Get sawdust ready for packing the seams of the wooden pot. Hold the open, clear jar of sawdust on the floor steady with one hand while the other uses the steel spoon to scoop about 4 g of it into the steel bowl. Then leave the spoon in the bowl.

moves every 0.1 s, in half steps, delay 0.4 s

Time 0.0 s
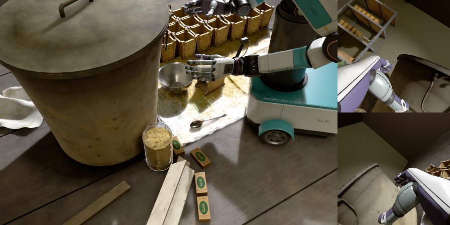C546 R520701586436495424424494565093t515490622i521603619m504605623r487605619l472601598e634661613 L512690488405500532530539587093t515510622i521397619m504395623r487394619l472399598e617654459

hold
R500506500e495502514 L500506500e505504510
R502522500e488510533 L502522500500500498500e512512523
R502534500500500498500e483518541 L502534500e512522529
R500534500e483522539 L500534500e510526529
R498524500e482518535 L500524500500500502500e508522526
R498508500500500502500e484506527 L500508500e506510522
Re491498515 Le503500512
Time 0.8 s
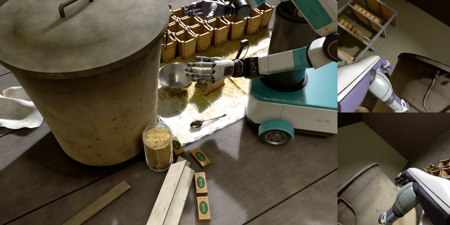C546 R520704586435495424424495565093t515490622i521603619m504605623r487605619l472601598e633662617 L512693488405501532530539587093t515510622i521397619m504395623r487394619l472398598e618656461

hold
hold
hold
hold
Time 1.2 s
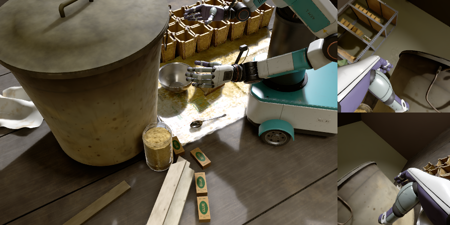C546 R520708586435495424424494565093t515490622i521603619m504605623r487605619l472601598e629665624 L512697488405500532530539587093t515510622i521397619m504395623r487394619l472398598e620660467

R500498500 Lt500504500i500494498m500497499r500499500
Lt500513496i500488494m500489494r500494497l500497498
Lt500521489i500476484m500480487r500482489l499491494
Lt501521486i500481485m500480485r500482487l498484487
Lt499514487i500487486m500484486r500483486l498484485
Lt500507492i500499496m500493493l498487485
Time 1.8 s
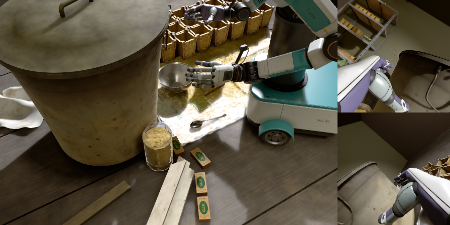C546 R520708586435495424424495565093t515490622i521603619m504605623r487605619l472601598e629665625 L512697488405501532530539587093t515513622i521393618m504393622r487393619l472398598e620660467

Lt500502496i500498496m500496496r500496496
Lr500497496l499496495
hold
Rr500498501
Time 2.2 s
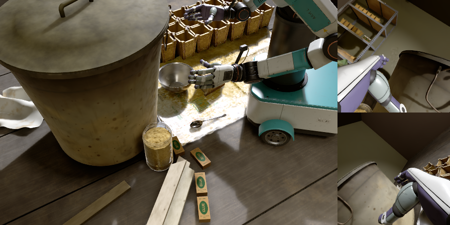C546 R520708586435495424424495565093t515490622i521603619m504605623r487605619l472601598e629665625 L512697488405501532530539587093t515536607i521371601m504370605r487372605l470381584e620660467

Ri501500500m501500500r500479503l500492504
Ri502500500m502500500r500454495l502470507
Ri502500500r503437471l507443492
R500500500r504452462l509443472 L500500500
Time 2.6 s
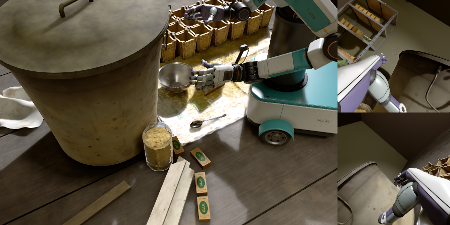C546 R520708586435495424424495565093t515490622i521603619m504605623r487605619l472601598e629665625 L512697488405501532530539587093t515537605i521370599m504368603r487368600l468376577e620660467

Rr503477470l509465469
Rr501492482l504488478
Rl501498493
Rr501498494l501499496
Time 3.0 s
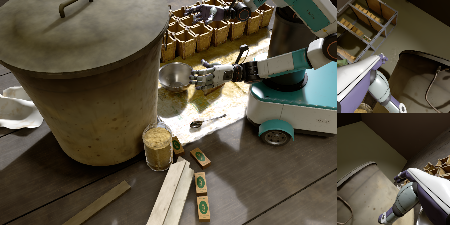C546 R520708586435495424424495565093t515490622i523603619m506605623r489546606l475555601e629665625 L512697488405501532530539587093t515537605i521370599m504368603r487368600l468376577e620660467

Re510508473
R500498500e522512448
Rr500499499e522512440
Re518512441
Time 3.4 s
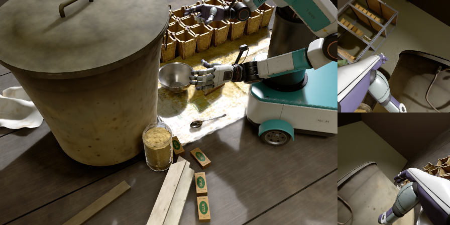C546 R520708586435495424424495565093t515490622i523603619m506605623r491532581l481533573e629665625 L512697488405501532530539587093t515537605i521370599m504368603r487368600l468376577e620660467

Re514512439
Re510512439
Re506512439
Re502512438
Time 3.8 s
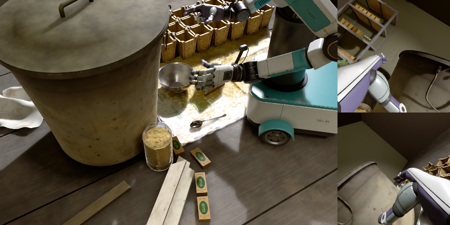C546 R520708586436495424424495565093t515490622i523603619m506605623r492532579l482532571e632667616 L512697488405501532530539587093t515537605i521370599m504368603r487368600l468376577e620660467

Re499512436
Re495512432
Re491512430
R500500498t500502500i500499501m500498500e487510435 L500502498t500499501i500501502m500502502r500502502l500501502
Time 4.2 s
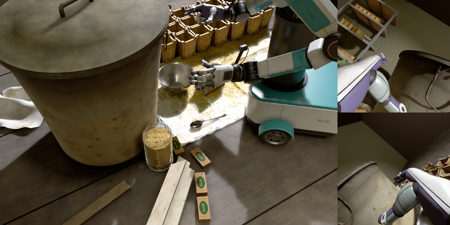C546 R520708586435495424424495565093t515490622i523603619m506605623r492531579l482532571e635669603 L512697488405501532530539587093t515537605i521370599m504368603r487368600l468376577e620660467

R501510490502498494500t500505500i500496502m500495500e493502462 L495518488500504494500t500498502i500501501m500501501e488502477
R505522480503496486500t500508500i500493502m500492500 L488536479501506488500t500494505i500503502m500502501e475504454
R506536468506494477500t500510500i500491503m500490500 L482556469503510482500t500500499i500501501e477504460
R507546461508494469500t500511500i500490502m500489500 L477574462502512476500t500502498e478506470
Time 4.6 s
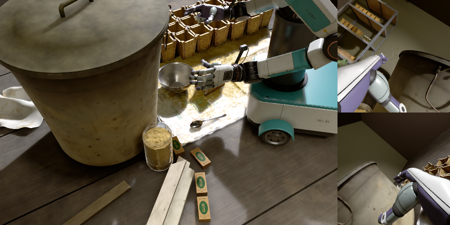C546 R520708586435495424424495565093t515490622i523603619m506605623r492531579l482532571e634671588 L512697488405501532530539587093t515536605i521370599m504368603r487368600l468376577e620660467

R507548455508494467500t500511500i500492502m500489500 L475582456502512472500e471508466
R507550453510492465500t500511500i500491501m501489500 L475584454500512470500t500501499e467508462
R509552453510492465500t500509500i500491501m501489500 L474584452500512470500e463510465
R509550453510494465500t500506500i500489500m500489500 L474584450502510470500
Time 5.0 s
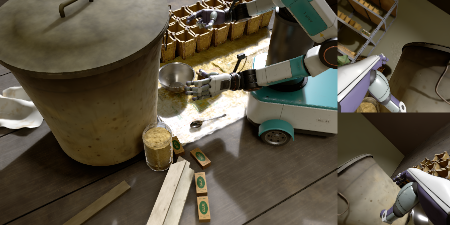C546 R521715581438506422422503562080t515500622i523595622m506595623r492531579l482532571e635671585 L509708483408510538539534585093t515534607i521372601m504370604r487370601l468377578e616661461

R507550451510494465500t500505500i500490500m500489500 L474584450502506472500
R507550451510494467500t500505500i500493500m500489500 L474584450500504472500
R511550455512496467500t500506500i500493500m500489500 L474582450500502470500
R513552457514496465500t500507500i500492500m500495500 L474580448500502470500
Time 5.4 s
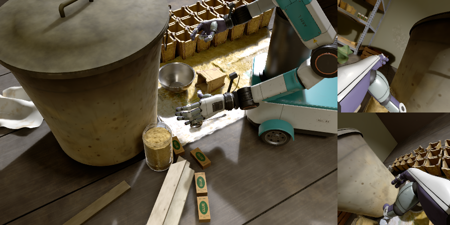C546 R523727571446526420422520559054t515513622i523583623m507581623r492531579l482532571e637669595 L504727473416529546553523581093t515535606i521371601m504370604r487370601l468377578e609663453

R513552455516496465500t500507500i500492500m500496500 L476574452500502474500
R513552451516496465500t500508500i500494500 L479564457500500478500
R512550449516496465500t500505500 L486548469499498482500
R510550449518496467500t500505500 L493530480499500488500
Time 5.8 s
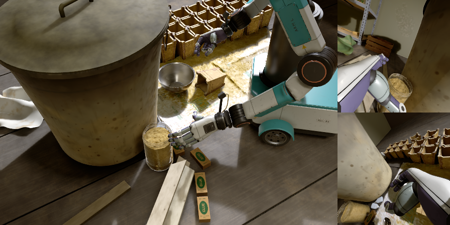C546 R524737561456542421426533558038t515518622i523574623m506568623r492531579l482532571e625670620 L499744463425543549559512580093t515535606i521371601m504370604r487370601l468377578e599667447

R510548447520496469500t500503499i500497499m500498499r500500499l501500500e449538458 L495514490500500494500
R510548447520498470500t500503500i500499500m500500499e454538445
R508546447522500470500m500501500e459536433
R508544447524500472500e462534420
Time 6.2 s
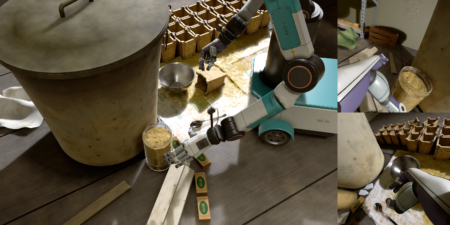C546 R528751550474563427436545562023t515527622i523565623m506565623r492531579l482532571e609677625 L495760454434556550560501580093t515535606i521371601m504370604r487370601l468377578e589670445

R508544447526500474500e464530412
R510544447528502476500e463524404
R508542445529502480500e459516399
R508544447531502482500e456510395
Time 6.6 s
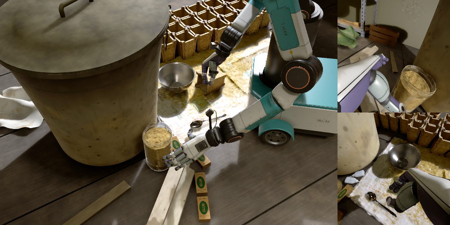C546 R530762539490578438446548569019t516530622i523564623m506565623r492531578l482532571e599685613 L494761453435557550560500580093t515535606i521371601m504370604r487370601l468377578e588671445

R507554451529504482500e445504398
R507562455525504484500e427496407
R504568470517502491500e421490429
R503568486510500495500e428488445
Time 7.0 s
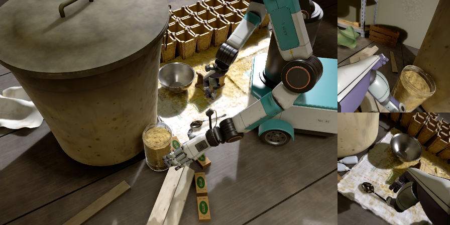C546 R533773527504590456455541579019t516531622i523564623m506565623r492531578l482532571e591690592 L494761453435557550560500580093t515535606i521371601m504370604r487370601l468377578e588671445

R502554500e447490464
R500536502e464490475
R500518502e483494485
Re496500494
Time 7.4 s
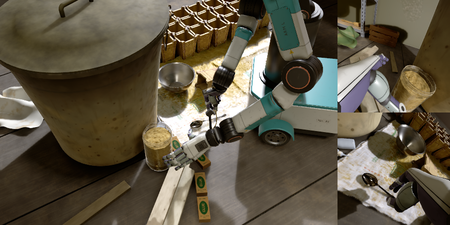C546 R534787520512595471460532586019t516531622i523564623m506565623r492531578l482532571e576690572 L494761453435557550560500580093t515535606i521371601m504370604r487370601l468377578e588671445

R500500502 L500498500
L500498500
R500500500502500500500
L498500500
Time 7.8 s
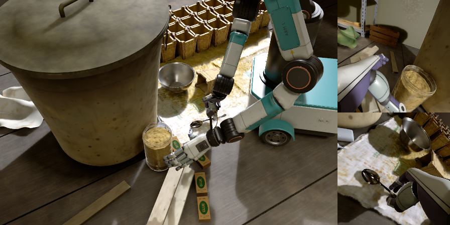C546 R535794520512595472460531586019t516531622i523564623m506565623r492531578l482532571e568687566 L495761453435557550560500580093t515535606i521371601m504370604r487370601l468377578e588671445

R500498500500500500500 L494504504t500496503i500504504m500503503r500504503l501503504
L485510513t500493505i500507506m500506506r500507506l502506507
L473518522t500492508i500510508m500509508r500510508l503508509
L462526529t500488508i500511508m500510508r500510508l502508509
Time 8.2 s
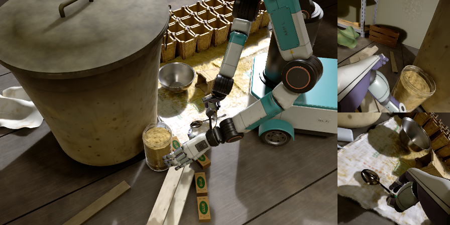C546 R534794520512595472460530586019t516531622i523564623m506565623r492531578l482532571e568687566 L494761453435557550561500580093t515535606i521371601m504370604r487370601l468377578e588671445

L456526533t500490506i500511508m500511508r500511508l502508507
L458522533t500489505i500511507m500511507r500511507l501508507
L464516529i500511507m500511507r500511507l500509507
L471510522i500510505m500511505r500511505l500509507
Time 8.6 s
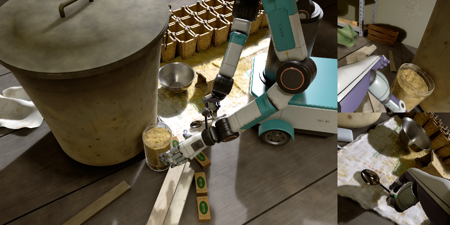C546 R534794520513595472460531586019t516531622i523564623m506565623r492531578l482532571e568687566 L490764457435557550561500580093t515528613i521380608m504378611r487378609l471384587e585673447

L483506513t500497501i500510504m500511503r500510502
Lt500495502i500500499m500509501r500503501l500504503
L498500498t500501500m500503501r500503500l500503502
L498500496t500503498i500499500r500504500l500504502
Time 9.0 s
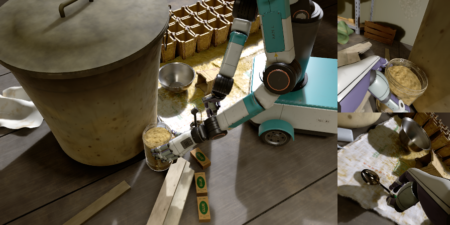C546 R534794520513595472460531586019t516531622i523564623m506565623r492531578l482532571e568687566 L482768463435557550561500580093t515516620i521392617m504390620r487390617l472393595e577680454

L496500494t499494501i500503501m500502500
L496500496t500487503i500506502m500503500
L498498496t500485504i500506502m500504500
L498498498m500506501
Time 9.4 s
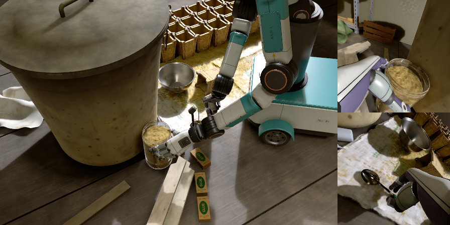C546 R534794520513595472460531586019t516531622i523564623m506565623r492531578l482532571e568687566 L479769464435557550561500580093t516516620i521395617m504400623r488399620l472401600e576681455

Lt498492501i500506502
Li500507502
hold
hold
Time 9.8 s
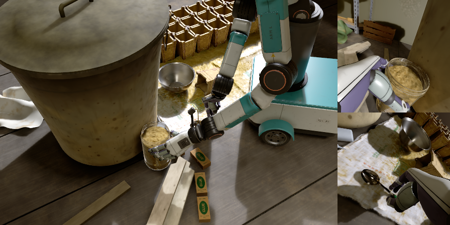C546 R534794520513595472460531586019t516531622i523564623m506565623r492531578l482532571e568687566 L479769463435557550561500580093t516511621i521396619m504399623r488403620l472404601e575681454

R500502500
R500506502500502500500e492500501
R498506504500504500500e488500501
R498508506e488498499
R500508504500502500500e491496493
R500510502
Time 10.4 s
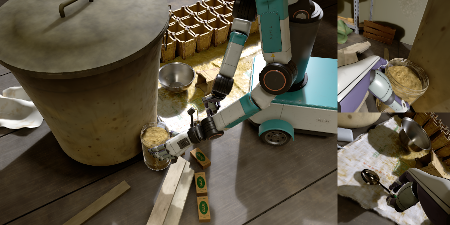C546 R535794520513595472460531586019t516531622i523564623m506565623r492531578l482532571e568687565 L479769463435557550560500580093t516510622i521397619m504400623r488403620l472404601e575681454

R500510500 L498500502
R500508498 L500500500
R500508500
R500510500 Lt498494500m501507500
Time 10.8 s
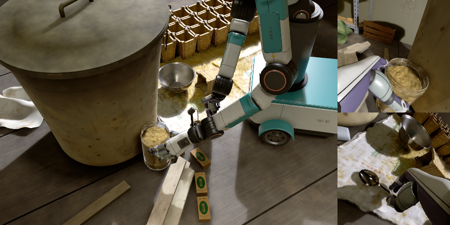C546 R534796521512595472462531587019t516531622i523564623m506565623r492531578l482532571e565687565 L479769463435557550561500580093t515510622i521397619m504400623r488403620l472404601e575681454

R500510500
R502498500i501502500
Ri501504500
Ri501502500
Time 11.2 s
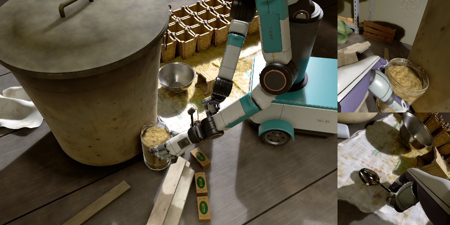C546 R534798521512595472462531587019t516531622i523564623m506564623r492531578l482532571e564685561 L479769463435557550560500580093t515510622i521397619m504400623r488403620l472404601e575681454

hold
hold
hold
R502500496
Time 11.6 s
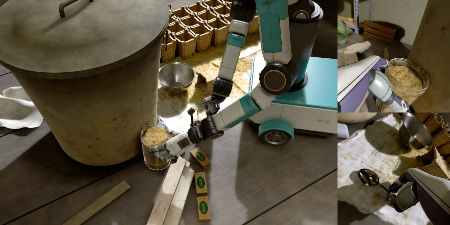C546 R534798521512595472462530587018t516530622i524564623m506564623r492531578l482532571e564686561 L479769463435557550560500580093t516509621i521397619m504400623r488403620l472404601e575681454

R501500492
R503500492
hold
R502502498
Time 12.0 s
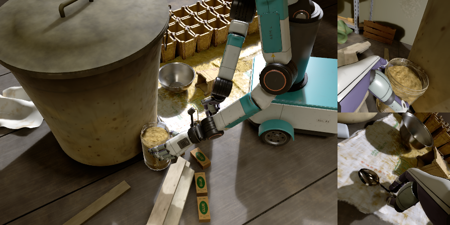C546 R534798521512595472462530587019t516530622i524564623m506565623r492531578l482532571e564686561 L479769463435557550560500580093t516509621i521397619m504400623r488403620l472404601e575681455

Lt498495501i500507502
hold
hold
Ri499499500
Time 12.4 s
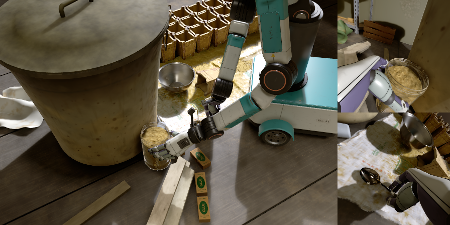C546 R535798520512595472462530587019t516530622i524565623m506565623r492531578l482532571e564685560 L479769463435557550560500580093t516509621i521397619m504400623r488403620l472404601e575681454

Rt499505500i500497500m500497500
R502504498t499506499i500495499m500495500
R502506498t500506499i500495499m500495500
Rt500505500i500496499m500495500
Ri500499500m500496500
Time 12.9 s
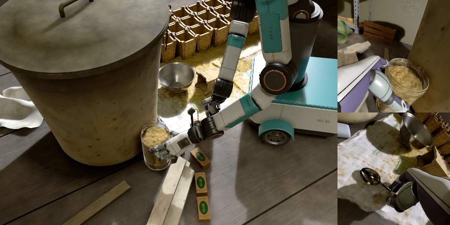C546 R534798520512595472462530587019t516530622i524565623m506565623r492531578l482532571e564685560 L479769463435557550560500580093t515510621i521397619m504401623r488403620l472404601e575681454

Rt500501500m500495500 L500498500
Rt500499499m500501500 L498498502
Rt500499499i500499500
hold
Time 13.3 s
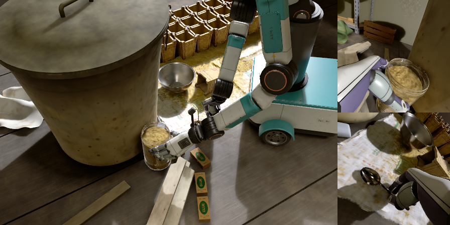C546 R535799520512595472462530587008t515537622i524561622m506559623r492531578l482532571e564684558 L479769463435557550560499580093t516511621i521398619m504401623r488403620l472404601e575681454

Ri500499500
R502500500i500496499
Ri500496499
Ri500496499
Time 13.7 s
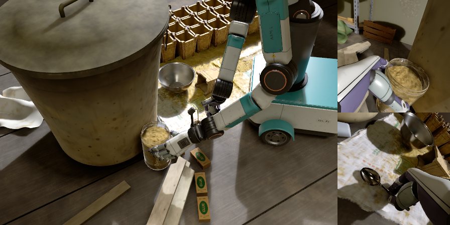C546 R534799520512595472462530587007t515535622i524559622m506558622r492531578l482532571e564684558 L479769463435557550561499580093t515511621i521398619m504401623r488403620l472404601e575681454

Ri500496499
Rt501504499i500499500m500499500
Rt501509497i499497499m500497499r500499497l501500498
Rt502513495i498496498m499495498r500499496l501499496 L500500500
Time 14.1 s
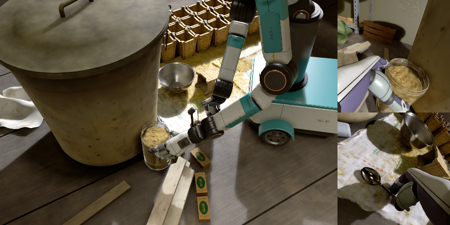C546 R535799520512595472462531587006t515535622i524555621m506558622r492531578l482532571e564684558 L479769463435557550560499580093t515511621i521398619m504401623r488403620l472404601e575681454

Rr500499496l502499496
R500498500r500499496l502499496
Rr500499496l502499496
Rt501508497i500496499r500499496l501499496
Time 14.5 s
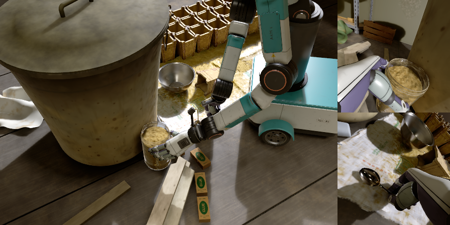C546 R535799520512595472462531587003t515537621i524554621m506557622r492531577l482532569e564684558 L479769463435557550560499580093t515511621i521398619m504401623r488403620l472404601e575681454

Rr500499496l501499496
Rr500499496
R500492500r500499496l500500498
R500478502r500499496
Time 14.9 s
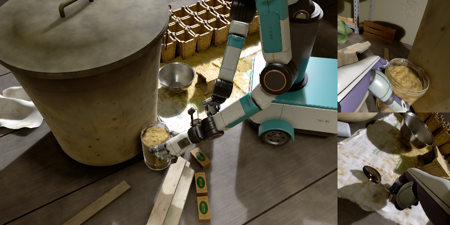C546 R535799520512595472462531587000t515540620i523554620m506556621r492530573l484530564e564684559 L479769463435557550560499580093t515511621i521398619m504401623r488403620l472404601e575681454

R500464506
R500458506i499495498r500500496l500501499e506518562
R502460506e498510552
R502468504
